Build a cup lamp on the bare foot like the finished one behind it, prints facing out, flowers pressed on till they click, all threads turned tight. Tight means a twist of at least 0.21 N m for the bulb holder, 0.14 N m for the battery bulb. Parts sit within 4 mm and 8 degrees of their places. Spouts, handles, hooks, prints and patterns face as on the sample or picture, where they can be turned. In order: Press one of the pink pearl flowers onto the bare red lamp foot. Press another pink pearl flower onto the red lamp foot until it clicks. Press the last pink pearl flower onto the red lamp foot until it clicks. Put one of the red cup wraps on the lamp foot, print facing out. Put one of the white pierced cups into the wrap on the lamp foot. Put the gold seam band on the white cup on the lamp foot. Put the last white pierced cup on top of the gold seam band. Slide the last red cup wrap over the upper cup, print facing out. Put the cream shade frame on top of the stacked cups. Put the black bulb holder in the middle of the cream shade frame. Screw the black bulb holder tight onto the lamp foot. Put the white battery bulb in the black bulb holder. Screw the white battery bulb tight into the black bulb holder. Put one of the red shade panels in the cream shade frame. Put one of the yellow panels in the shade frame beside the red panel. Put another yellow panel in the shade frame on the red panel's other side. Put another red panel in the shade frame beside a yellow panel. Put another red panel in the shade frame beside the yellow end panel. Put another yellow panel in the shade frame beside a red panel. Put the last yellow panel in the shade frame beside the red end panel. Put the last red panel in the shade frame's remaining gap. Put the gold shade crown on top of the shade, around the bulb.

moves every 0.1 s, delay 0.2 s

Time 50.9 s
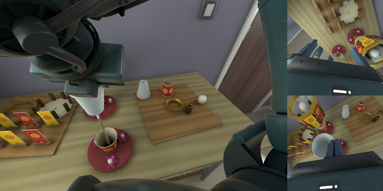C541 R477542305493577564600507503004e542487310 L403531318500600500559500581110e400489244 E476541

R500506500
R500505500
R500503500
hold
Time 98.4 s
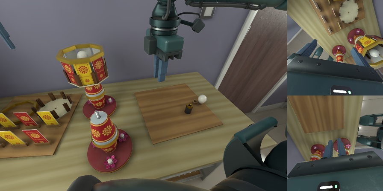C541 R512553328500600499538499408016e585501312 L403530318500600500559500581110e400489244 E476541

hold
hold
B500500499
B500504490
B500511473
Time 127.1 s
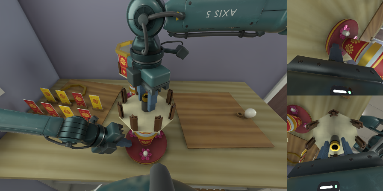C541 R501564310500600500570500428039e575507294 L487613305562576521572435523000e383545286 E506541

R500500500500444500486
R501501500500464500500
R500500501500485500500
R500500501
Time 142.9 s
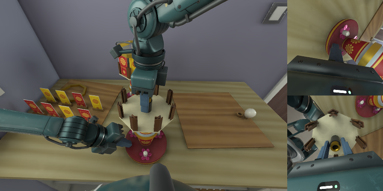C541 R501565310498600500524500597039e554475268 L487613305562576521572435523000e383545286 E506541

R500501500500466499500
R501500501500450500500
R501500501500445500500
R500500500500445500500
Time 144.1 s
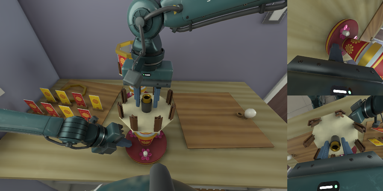C541 R501565310500600499401499488039e570491285 L487613305562576521572435523000e383545286 E506541

R500501500500444500500e506515509
R500500501500444500500
R500500501500444500500
R500500501499444500500
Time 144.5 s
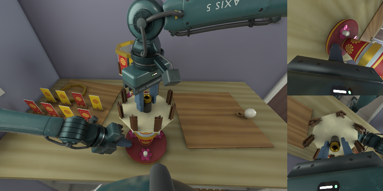C541 R501565310500600499449499414039e573498290 L487613305562576521572435523000e383545286 E506541

R500500500499444500500e504514507
R500501500500444500500
R500501500500443500500
R500501500500444500500
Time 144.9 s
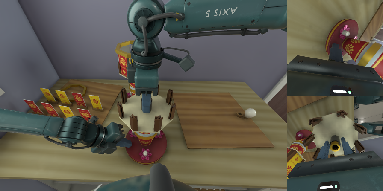C541 R501565310500600499517499402039e574505293 L487613305562576521572435523000e383545286 E506541

R500500500500443500500
R500500500500444500500e501511505
R500500501500443500500
R501500501500456500487
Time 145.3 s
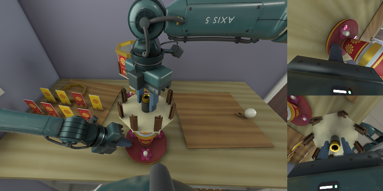C541 R501565310500600500588500453039e575511296 L487613305562576521572435523000e383545286 E506541

R501501500500477500500
hold
hold
R500501500499513499500
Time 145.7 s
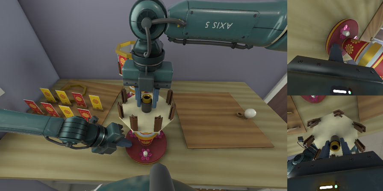C541 R501565310499600500600501492031e576514297 L487613305562576521572435523000e383545286 E506541

R500501500499534499492
R500501500500550500500e498487495
R500501500500556500500
R500501500500556500500
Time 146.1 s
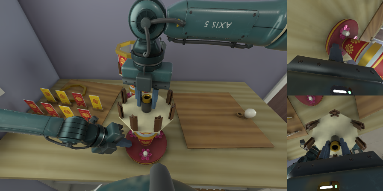C541 R501565310499600500588500453031e575511296 L487613305562576521572435523000e383545286 E506541

R500501500500556500500e497484493
R500501500500556500500
R500501500500555500500
R500501500500555500500
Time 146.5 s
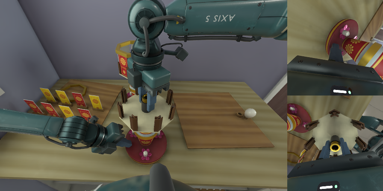C541 R501565310500600499536500407031e574505293 L487613305562576521572435523000e383545286 E506541

R500501500500556500500e496484491
R500501500500556500500
R500501500500556500500
R500501500500556500500
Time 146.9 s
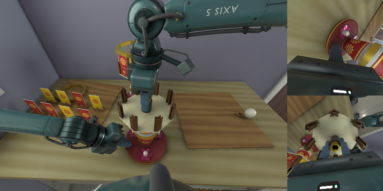C541 R501565310500600499458499409031e573498290 L487613305562576521572435523000e383545286 E506541

R500501499500556500500e493482489
R500501499500556500500
R500501499500556500500
R500501499500556500500
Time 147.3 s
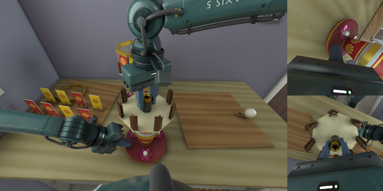C541 R501565310499600499405499467031e570491285 L487613305562576521572435523000e383545286 E506541

R500501499500556500500e488482485
R500501499500556500500
R500501499500555500500
R500501499500556500500
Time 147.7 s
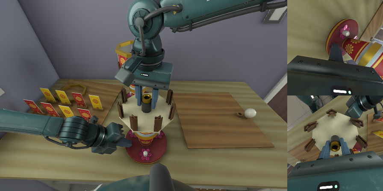C541 R501565310499600499411500546031e566484280 L487613305562576521572435523000e383545286 E506541

R500501499500556500500
R500501499500555500500
R500501499500556500500e477484480
R500501500500545500500
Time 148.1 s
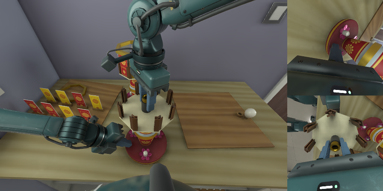C541 R501565310499600499472500596031e559478273 L487613305562576521572435523000e383545286 E506541

R500500500500522500500
hold
hold
hold
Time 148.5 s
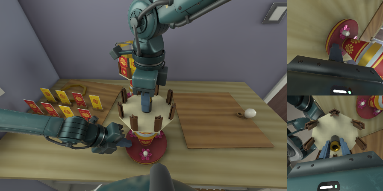C541 R501565310499600500522501598031e554475269 L487613305562576521572435523000e383545286 E506541

hold
R500500500500500500510
R500500500500500500508
hold
hold
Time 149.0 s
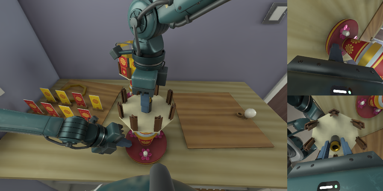C541 R501565310498600500522501598041e554475269 L487613305562576521572435523000e383545286 E506541

R500501500500487499500
R500501500500466500500
R500500501500450500500
R500500501500444500500
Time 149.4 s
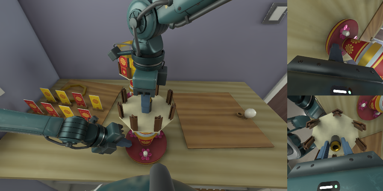C541 R501565310499600500490500599039e557477271 L487613305562576521572435523000e383545286 E506541

R500501500500443500500
R500501500500444500500
R500500501500444500500
R500500501500443500500
